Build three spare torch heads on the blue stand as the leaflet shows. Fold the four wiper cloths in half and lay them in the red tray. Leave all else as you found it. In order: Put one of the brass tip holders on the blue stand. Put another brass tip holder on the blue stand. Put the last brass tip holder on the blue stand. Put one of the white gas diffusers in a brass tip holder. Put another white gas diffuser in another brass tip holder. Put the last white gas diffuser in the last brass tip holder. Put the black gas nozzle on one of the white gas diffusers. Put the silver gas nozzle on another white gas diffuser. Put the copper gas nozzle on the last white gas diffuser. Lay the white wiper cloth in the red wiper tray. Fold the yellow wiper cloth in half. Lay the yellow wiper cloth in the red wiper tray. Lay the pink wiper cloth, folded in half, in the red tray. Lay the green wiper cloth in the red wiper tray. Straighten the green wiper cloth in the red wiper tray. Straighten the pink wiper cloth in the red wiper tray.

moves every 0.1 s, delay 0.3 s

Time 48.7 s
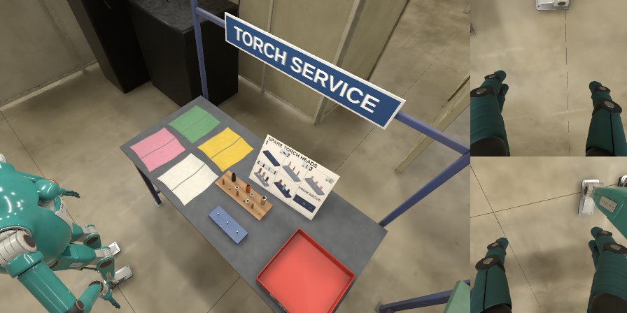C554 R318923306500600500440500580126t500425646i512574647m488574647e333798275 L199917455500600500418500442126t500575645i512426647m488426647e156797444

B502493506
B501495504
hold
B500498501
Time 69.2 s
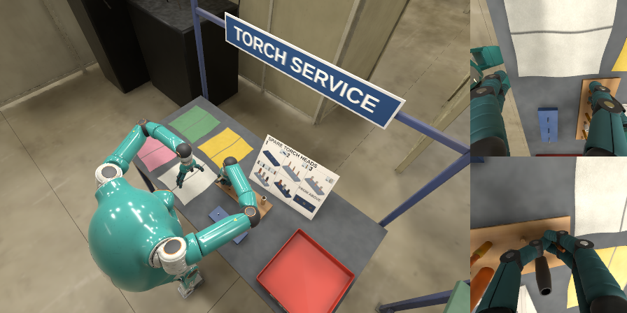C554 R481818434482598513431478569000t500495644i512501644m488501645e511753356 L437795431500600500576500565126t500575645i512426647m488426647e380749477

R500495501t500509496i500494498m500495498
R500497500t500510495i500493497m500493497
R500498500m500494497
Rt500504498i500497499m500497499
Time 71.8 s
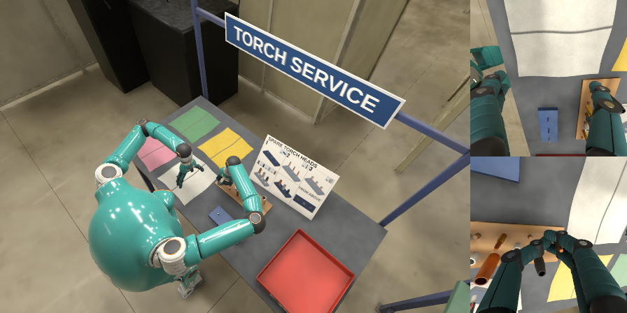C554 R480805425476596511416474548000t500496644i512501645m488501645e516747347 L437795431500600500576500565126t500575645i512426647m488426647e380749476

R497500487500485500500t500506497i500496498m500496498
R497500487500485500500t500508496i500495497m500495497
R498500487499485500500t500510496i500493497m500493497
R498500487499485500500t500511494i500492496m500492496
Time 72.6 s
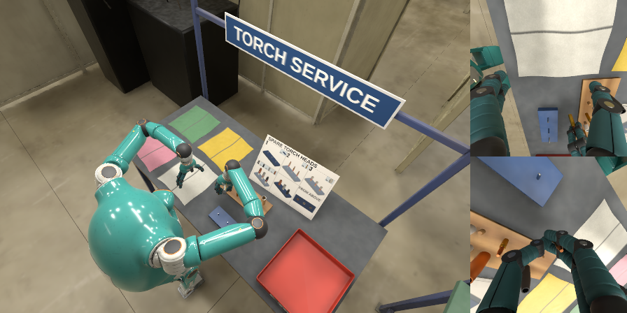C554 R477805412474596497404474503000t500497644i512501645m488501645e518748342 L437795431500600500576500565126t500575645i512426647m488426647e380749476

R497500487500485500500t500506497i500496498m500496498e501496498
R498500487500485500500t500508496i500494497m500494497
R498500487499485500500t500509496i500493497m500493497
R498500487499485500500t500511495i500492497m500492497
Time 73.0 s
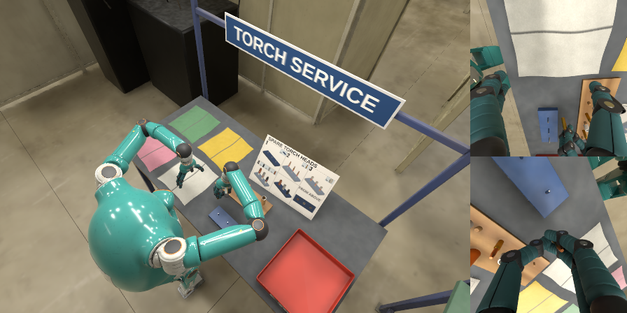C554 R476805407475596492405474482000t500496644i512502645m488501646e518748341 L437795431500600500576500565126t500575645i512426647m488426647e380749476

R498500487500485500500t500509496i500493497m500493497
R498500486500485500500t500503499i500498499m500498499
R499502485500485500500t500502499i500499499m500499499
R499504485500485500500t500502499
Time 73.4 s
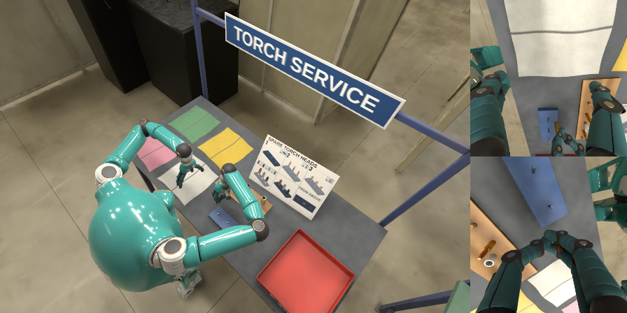C554 R475805400478596485413474459000t500497644i512501645m488501646e519747340 L437795431500600500576500565126t500575645i512426647m488426647e380749476

R499508485500485500500t500504498i500497499m500497499
R500512485500486500500t500506497i500495498m500495498
R500509490499491500500t500508496i500494497m500494497
hold
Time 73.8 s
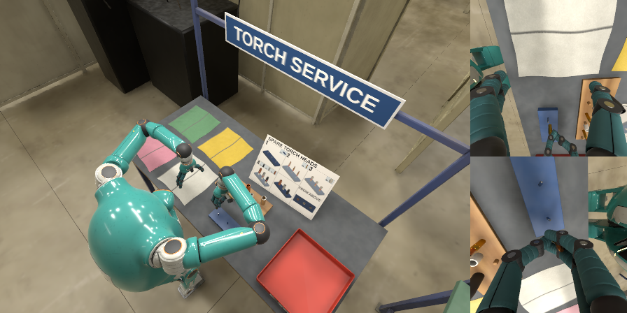C554 R475806394481596481423474442000t500496644i512502645m488502646e519748338 L437795431500600500576500565126t500575645i512426647m488426647e380749476

Rt500509496i500494497m500494497
Rt500506497i500496498m500496498
R500500500t500503498i500498499m500498499
R501501500502500499500t500502499
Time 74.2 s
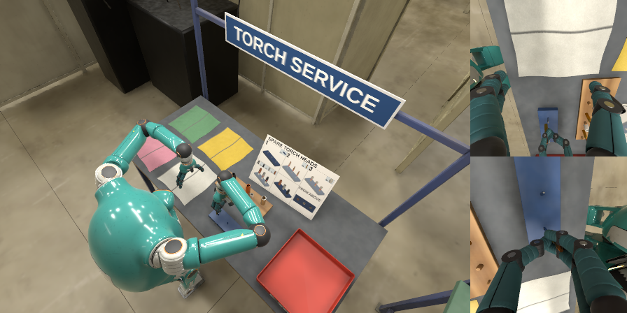C554 R475809390484596478432473432000t500496644i512501645m488501646e519749336 L437795430500600500576500565126t500575645i512426647m488426647e380749476

R502501500503500498500t500504498i500497499
R502501500502500497500t500507497i500495498m500495498
R502501500502500497500t500508496i500494497m500494497
R501501500503500497500t500508496
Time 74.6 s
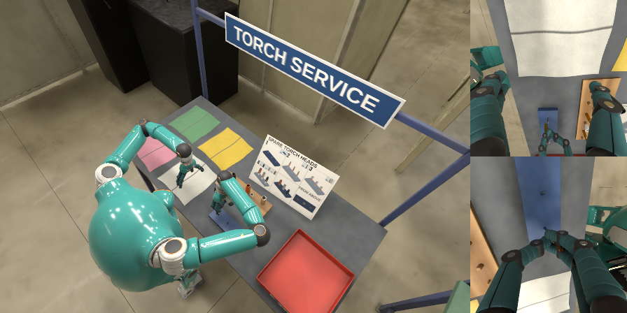C554 R475809390485597479432474432000t500496644i512502645m488502646e519749336 L437795431500600500576500565126t500575645i512426647m488426647e380749476

R501500499503500497500t500509496i500493497m500493497
R501500499t500508496
R501500500t500504498i500497499m500497499
Rt500502499i500499499m500499499
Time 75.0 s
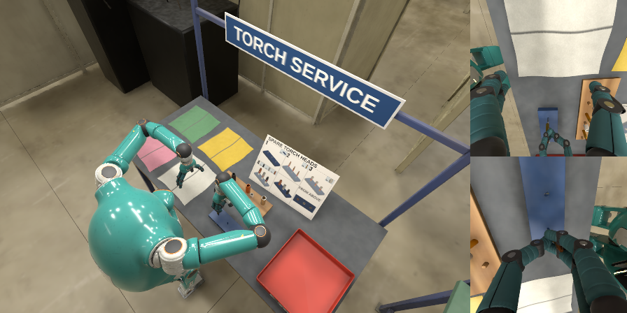C554 R476810390489598483431480431000t500497644i512501645m488501646e520749335 L437795431500600500576500565126t500575645i512426647m488426647e380749476

hold
Rt500504498i500497498m500497498
Rt500507497i500494498m500494498
Rt500509496i500493497m500493497
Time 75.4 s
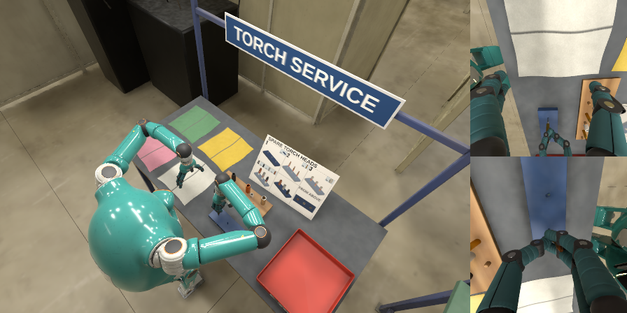C554 R476810390490598484431482430000t500496644i512502646m488502646e520749334 L437795431500600500576500565126t500575645i512426647m488426647e380749476

Rt500510495i500492497m500492496
Rt500506497i500495498m500495498
Rt500502499i500498499m500498499
R500500501t500501499i500499499m500499499
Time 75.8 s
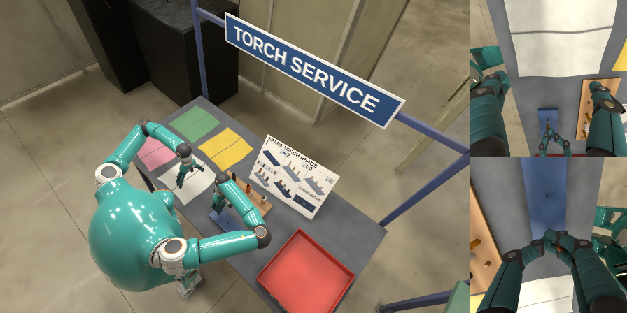C554 R476810390490598484431482430000t500497644i512502645m488502646e520749334 L437795431500600500576500565126t500575645i512426647m488426647e380749476

R500501501t500502499i500498499
R500502501t500505497i500496498m500496498
R500503500t500508496i500494497m500494497
R500503500t500509495i500492496m500492496
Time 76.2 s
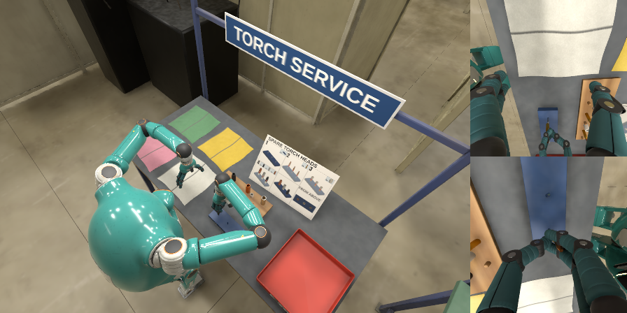C554 R476810390490598484431482430000t500496644i512502646m488502646e520749334 L437795431500600500576500565126t500575645i512426647m488426647e380749476

R500504500t500511495i500491496m500491496
R500504500t500512493i500490495m500490495
R500504500t500508496i500494497m500494497
R501505500t500502499i500498499m500498499
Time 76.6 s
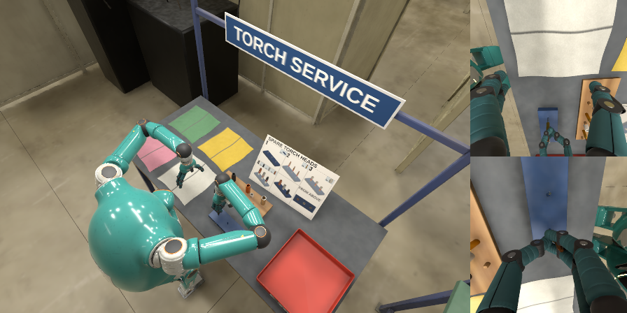C554 R476811390490598484431482430000t500497644i512502645m488502645e520749335 L437795431500600500576500565126t500575645i512426647m488426647e380749476

R501505500e500499500
Rt500503499i500497499m500497499
R500500500t500506497i500495498m500495498
Rt500507497i500494498
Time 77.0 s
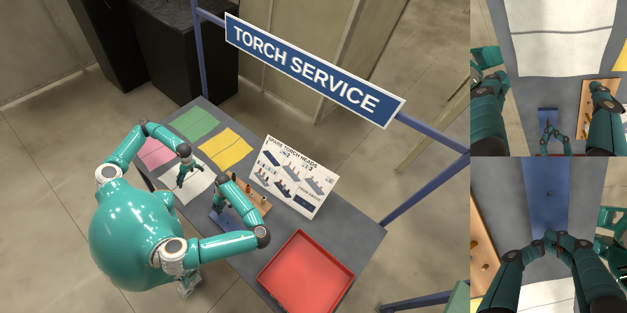C554 R476813390490598484431482430000t500497644i512502645m488502645e520750335 L437795431500600500576500565126t500575645i512426647m488426647e380749476

hold
Rt500507496i500494497m500494497
Rt500504498i500496498m500496498
R500502500t500501499i500499499m500499499
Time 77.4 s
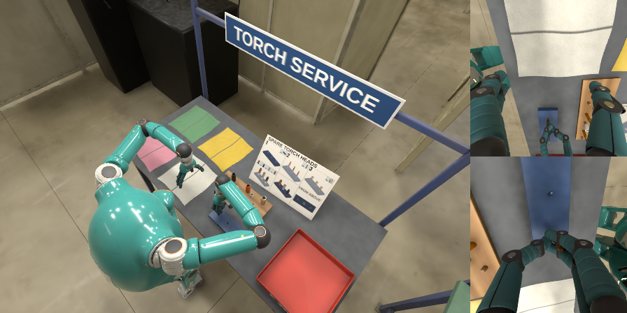C554 R476813390490598484431482430000t500497644i512502646m488502646e520750335 L437795431500600500576500565126t500575645i512426647m488426647e380749476

R500503500t500502499i500498499m500498499
R500504500t500504498i500496498m500496498
R500505500t500507496i500494497m500494497
R500505500t500508496i500493497m500493497
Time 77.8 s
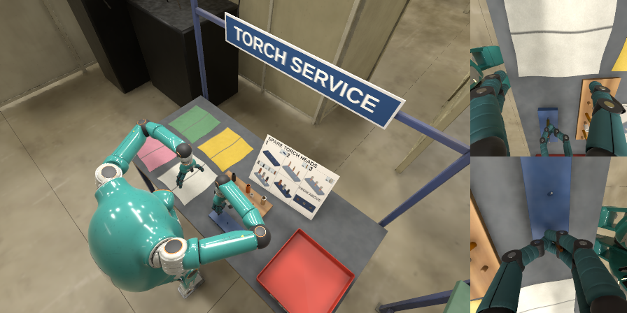C554 R476814390490598484431482430000t500496644i512502646m488502646e520750335 L437795431500600500576500565126t500575645i512426647m488426647e380749476

R500504500t500510495i500492496m500492496
R500503500t500511495i500491496m500491496
R500503500t500510495i500492496m500492496
R500503500t500505498i500494498m500495498
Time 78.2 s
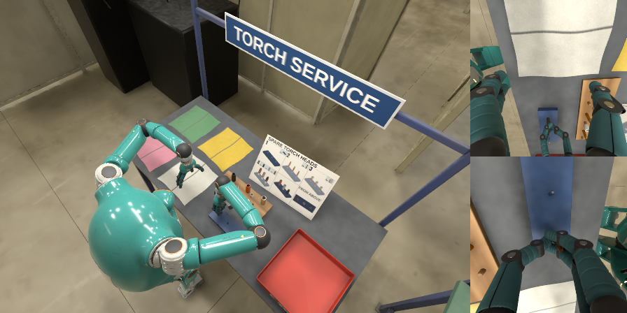C554 R476816390490598484431482430000t500497644i512501645m488501645e520751335 L437795431500600500576500565126t500575645i512426647m488426647e380749476

R500503500t500502499i500498499m500498499
Rt500504498i500497498m500497498
Ri500496498
Rt500508496i500494497m500494497
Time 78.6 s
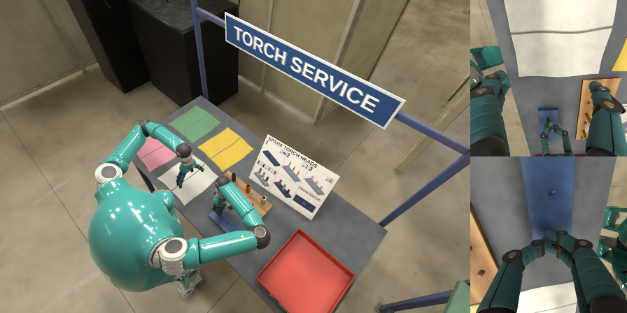C554 R476817390490598484431482430000t500497644i512501646m488501645e520752335 L437795431500600500576500565126t500575645i512426647m488426647e380749476

Rt500511494i500491496m500492496
Rt500512494i500490496m500490496
R500501500
R500499500t500506497i500495498m500495498
R500498499t500498500i500501500m500502500
R500497499t500497501i500502501m500503501
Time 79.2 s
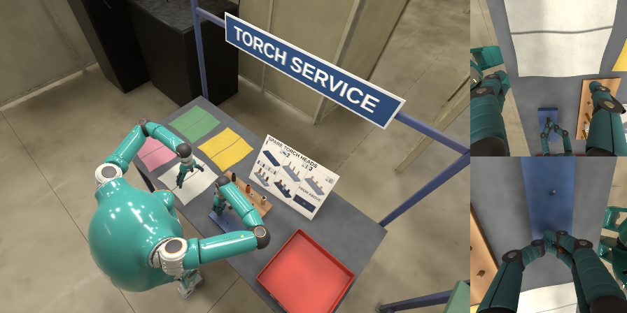C554 R476817390490598484431482430000t500498643i512501645m488501645e520752335 L437795430500600500576500565126t500575645i512426647m488426647e380749476

R500496500t500498500i500502500
R500496500t500499500i500501500m500501501
Rm500501500
R500499500
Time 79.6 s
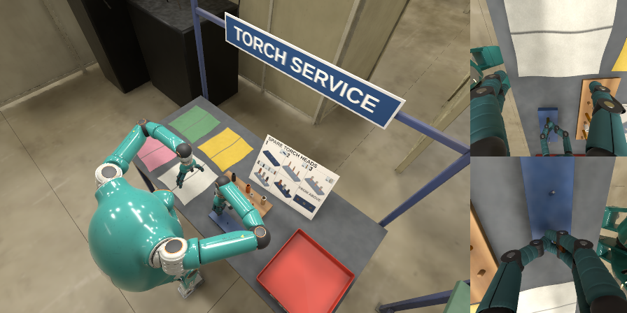C554 R476816390490598484431482430000t500496644i512502646m488502645e520752335 L437795431500600500576500565126t500575645i512426647m488426647e380749476

hold
hold
R500496500t500499500
R500491500
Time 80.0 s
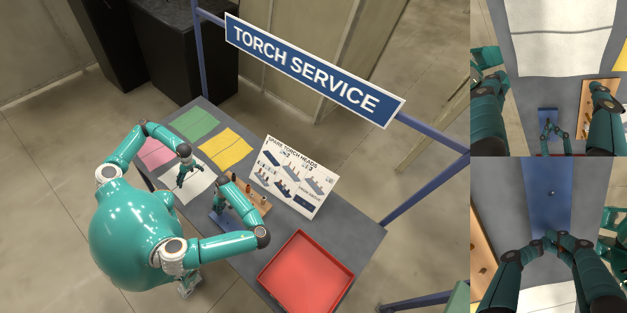C554 R476815390490598484431482430000t500496644i512503646m488502645e520751335 L437795431500600500576500565126t500575645i512426647m488426647e380749476

R499489500
R499490500
R500495500t500499500i500501500
R501501500m500502500
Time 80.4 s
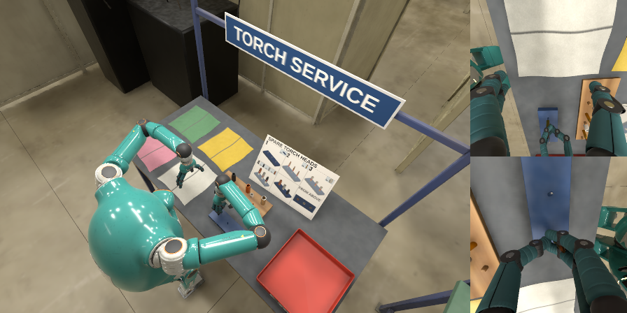C554 R476813390490598484431482430000t500495643i512502646m488502645e520750335 L437795431500600500576500565126t500575645i512426647m488426647e380749476

R500504500m500502501
R500505500
R500506500t500498501
R500507500i500502501
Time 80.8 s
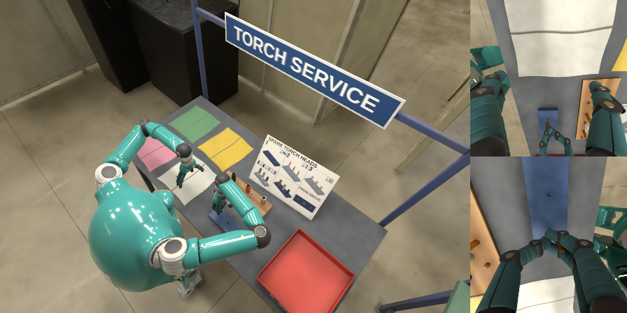C554 R476811390490598484431482430000t500495643i512502645m488503645e520749335 L437795431500600500576500565126t500575645i512426647m488426647e380749476

R500507500
R500507500
R500506500
R500505500t500499500
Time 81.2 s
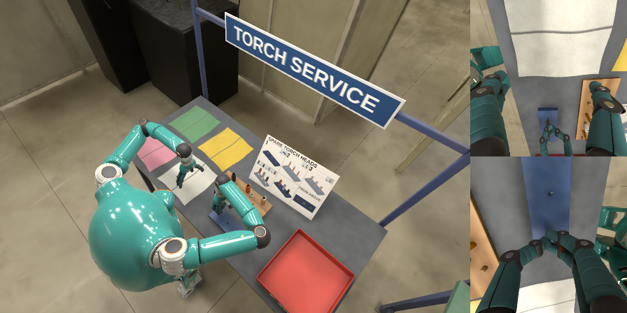C554 R476814390490598484431482430000t500495643i512503646m488503645e520751335 L437795431500600500576500565126t500575645i512426647m488426647e380749476

R500504500
R500504500t500499500
Ri500501500
R500504499
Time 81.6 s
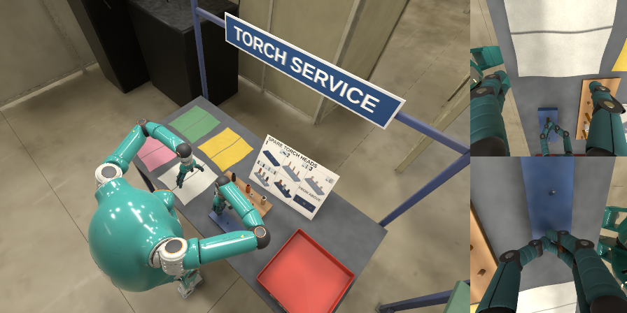C554 R476816390490598484431482430000t500495643i512503646m488503646e520752335 L437795431500600500576500565126t500575645i512426647m488426647e380749476

hold
R499504499i500501501
R499504499
hold
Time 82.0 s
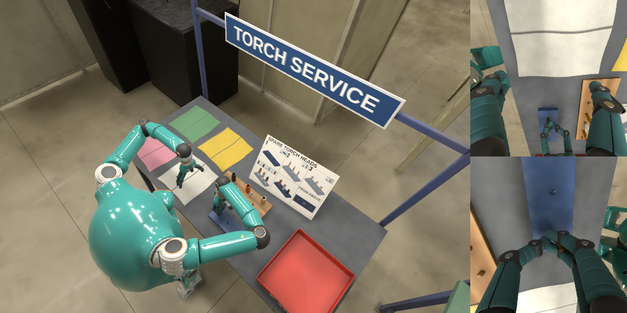C554 R476817390490598485431482430000t500494643i512503645m488502645e520752335 L437795431500600500576500565126t500575645i512426647m488426647e380749476

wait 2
R499501499
R499499499i500501501
R499498499
R499497499
R500497499
R500497500
hold
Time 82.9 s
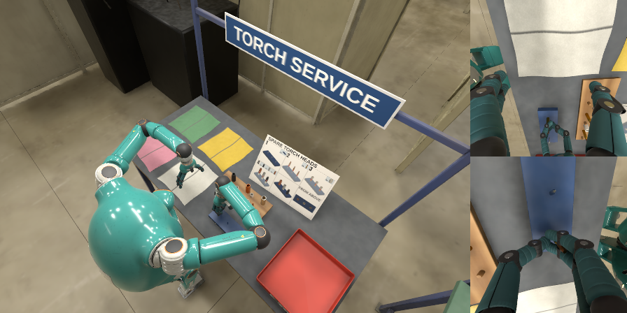C554 R476817390490598484431482430000t500494643i512503646m488502645e520752335 L437795431500600500576500565126t500575645i512426647m488426647e380749476

hold
hold
hold
R500502500
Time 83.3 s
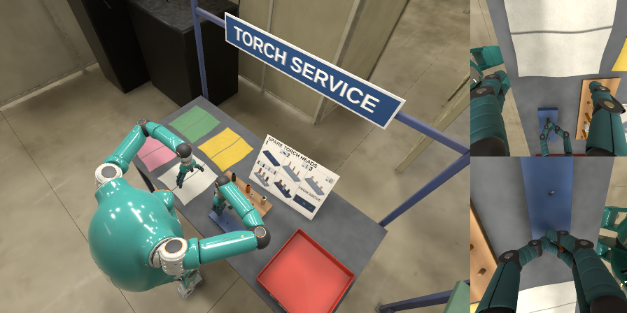C554 R476816390490598484431482430000t500494643i512503646m488503646e520752335 L437795431500600500576500565126t500575645i512426647m488426647e380749476

R500503500
Rt500495501i500506501m500507501
Rt500485502i500515502m500516502
Rt500480502i500519501m500516501
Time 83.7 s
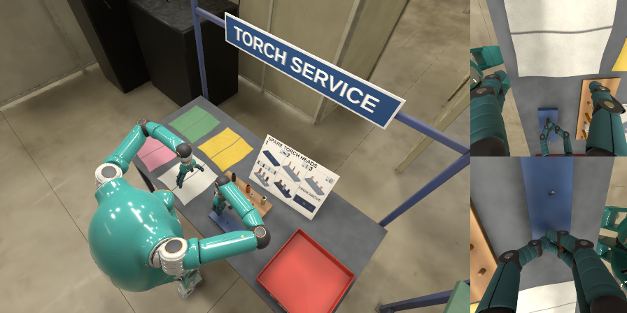C554 R476816390490598484431482430000t500494643i512503646m488503646e520752335 L437795431500600500576500565126t500575645i512426647m488426647e380749476

Rt500484501i500520501m500519501
Rt500492500i500520501m500521502
Ri500519502m500522503
Ri500519502m500522503
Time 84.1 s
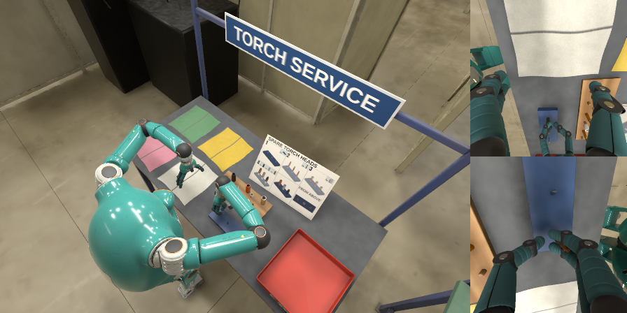C554 R477816391490598485430483430014t500479645i512511645m488510645e520752335 L437795431500600500576500565126t500575645i512426647m488426647e380749476

Ri500519503m500522503
Ri500518503m500522503
Rt500501500i500503501m500506501
R501498500i500493500m500493500
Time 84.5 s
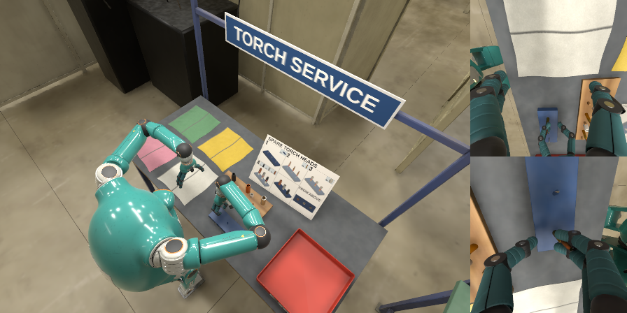C554 R477816391490598485430482431030t500474645i512522645m488520644e520752335 L437795431500600500576500565126t500575645i512426647m488426647e380749476

Ri500490500m500489500
R500498500
R500498500m500495500
R500498500
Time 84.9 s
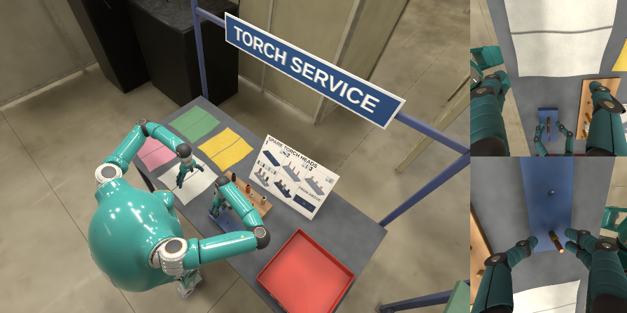C554 R476816390490598484431482430041t500474645i512531647m488533647e520752335 L437795430500600500576500565126t500575645i512426647m488426647e380749476

hold
R500498501
hold
R500498500
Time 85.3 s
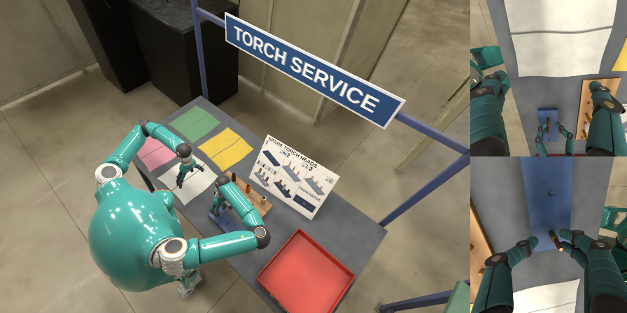C554 R476815390490598484431482430032t500475645i512524647m488524647e520752335 L437795431500600500576500565126t500575645i512426647m488426647e380749476

hold
hold
hold
hold
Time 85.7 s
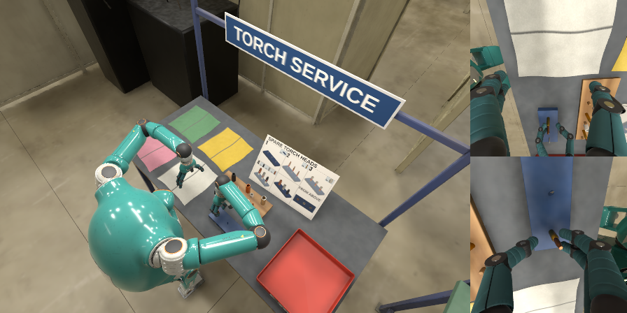C554 R476815390490598484431482430032t500475645i512524647m488524647e520751335 L437795431500600500576500565126t500575645i512426647m488426647e380749476

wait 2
R498489498
R497478497
R497473497
R499475499501499500500
R505480506504496498500
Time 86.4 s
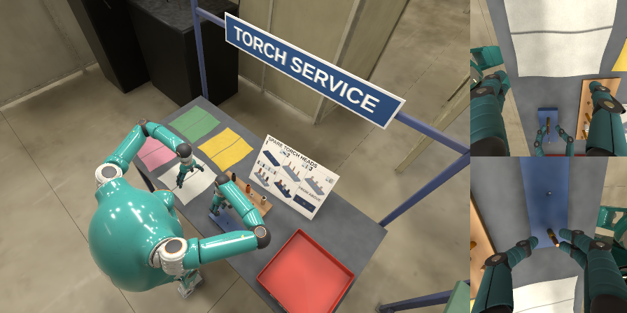C554 R476810390490598485430482430032t500475645i512524647m488524647e520749334 L437795431500600500576500565126t500575645i512426647m488426647e380749476

R510486512507493496500e501488499
R514490516507492496500e500490500
R516494517506493497500
R517496519506493497500
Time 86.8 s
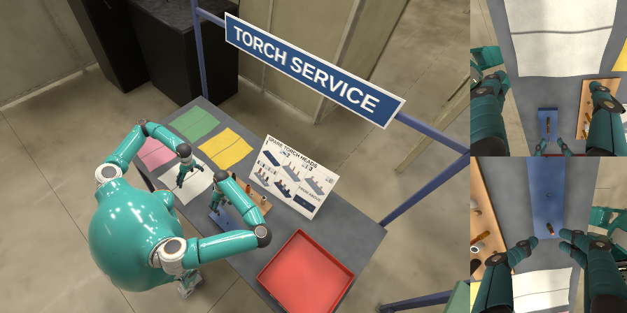C554 R478801392494599490434489426032t500475645i512524647m488524647e520743334 L437795430500600500576500565126t500575645i512426647m488426647e380749476

R516498519506493497500
R516499520504494498500
R516501520501495499500
R516502520500495500500
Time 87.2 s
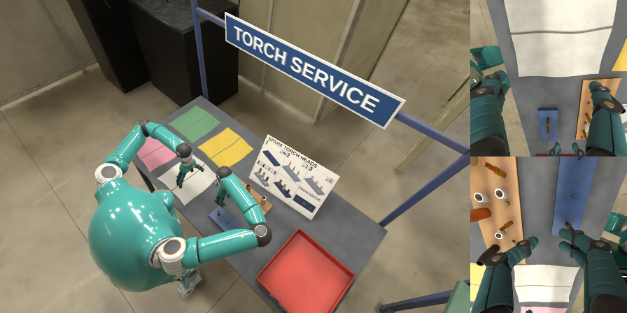C554 R484799399499600498441497419032t500475645i512524647m488524647e520742334 L437795431500600500576500565126t500575645i512426647m488426647e380749476

R516503520500495500500
R517504519501495500500
R516505519501495500500
R515508518500496499500
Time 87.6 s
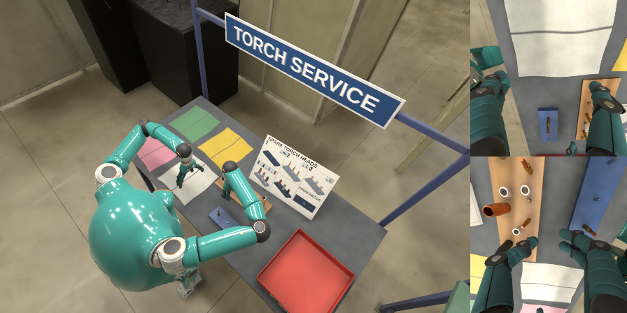C554 R492799409500600499449499414032t500475645i512524647m488524647e519743339 L437795431500600500576500565126t500575645i512426647m488426647e380749476

R513511515500497499500
R508508508
R503503502
hold
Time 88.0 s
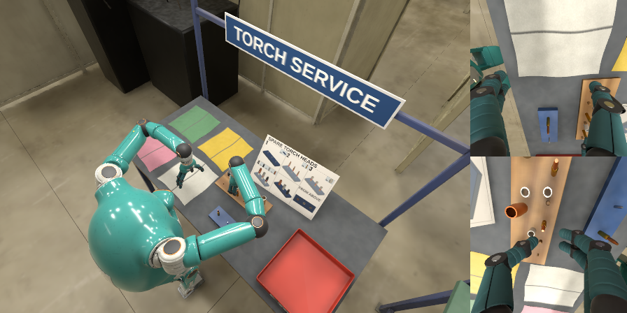C554 R498802416500600499454499411032t500475645i512524647m488524647e517744343 L437795431500600500576500565126t500575645i512426647m488426647e380749476

hold
R501503500500502500500t500504500i500495500m500495500
R503505501500504500500i500494500m500494500
R503506502500505500500t500504501
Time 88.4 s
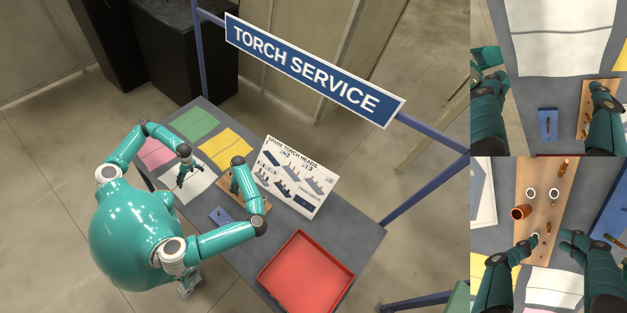C554 R499804418500600500455500411032t500475645i512524647m488524647e517746345 L437795430500600500576500565126t500575645i512426647m488426647e380749476

R502507501500504500500t500501500i500498499m500498499
R502508500500503500500t500507498i500495498m500495498
R501510500500503500500t500502500i500499500m500499500
R500511501
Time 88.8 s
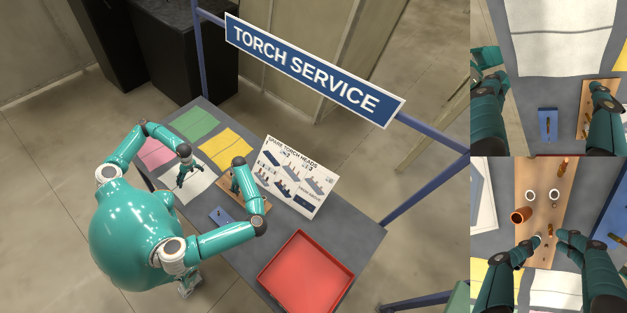C554 R501806418500600500450500413023t500479646i512519647m488519647e517747345 L437795431500600500576500565126t500575645i512426647m488426647e380749476

R500512500
R500513500e501503499
R500513500
R501512500
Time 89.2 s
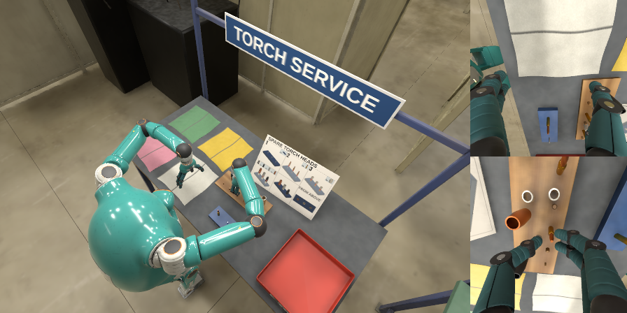C554 R501810418500600500447500415019t500481645i512518647m488518647e517749345 L437795431500600500576500565126t500575645i512426647m488426647e380749476

R500512500
R500513500
R500512500
R500507500
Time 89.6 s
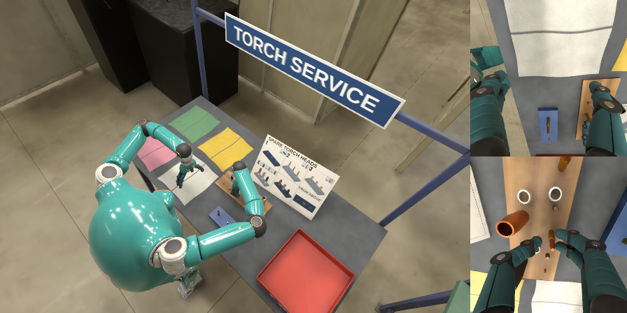C554 R501816418500600500447500415020t500481646i512518647m488518647e517751345 L437795431500600500576500565126t500575645i512426647m488426647e380750477

hold
hold
R499500499
Rt500505500i500496500m500496500
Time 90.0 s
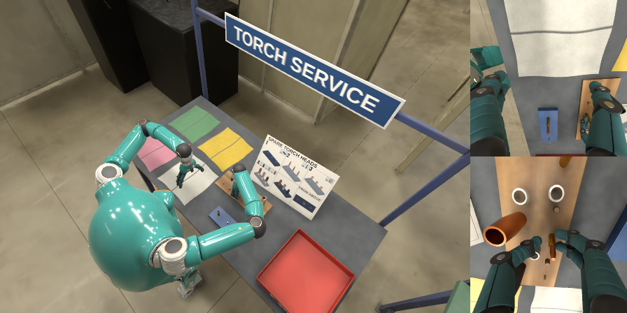C554 R501820418500600500447500415020t500481646i512518647m488518647e516753345 L437795431500600500576500565126t500575645i512426647m488426647e380749477

R499500499i500495500m500495500
Rt500506500i500495500m500495500
Rt500506500i500495500m500495500
Rt500506500i500495500m500495500
Rt500506500i500495500m500494500
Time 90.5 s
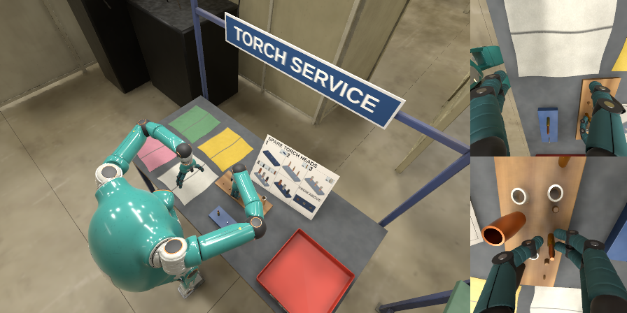C554 R501820418500600500447500415014t500484646i512515647m488515647e516753345 L437795431500600500576500565126t500575645i512426647m488426647e380749477

Rt500500499i500494500m500500499
Rt500499499i500494500m500500499
Rt500505498i500498499m500495498
Rt500508497i500498498m500493498
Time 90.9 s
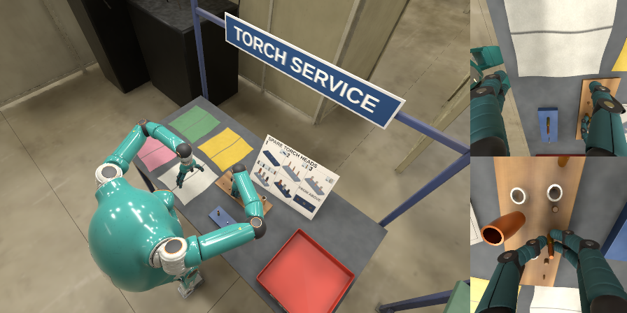C554 R500820418500600500447500415004t500490646i512510647m488512648e516753345 L437795431500600500576500565126t500575645i512426647m488426647e380749477

hold
Rt500506498m500493498
Rm500492497
Rt500504499
